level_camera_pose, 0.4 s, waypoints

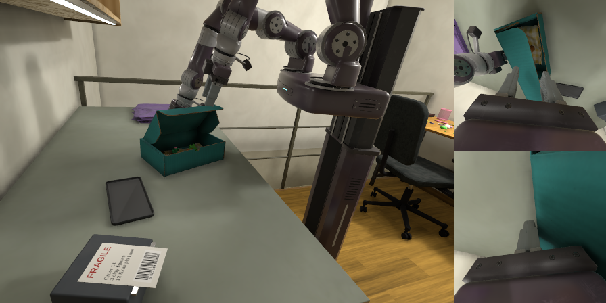R -185 343 926, -30 95 -5, 69 17 -71, 0. L -46 163 788, -27 94 21, 24 28 -93, 46. Base. Camera 413, 4 40 91, 100 -9 0
R454586481470595495569517429000 L489541447473594521524528407046 B500500500

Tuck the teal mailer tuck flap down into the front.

R453586481470595495569517429000 L480542455481596519562527426075
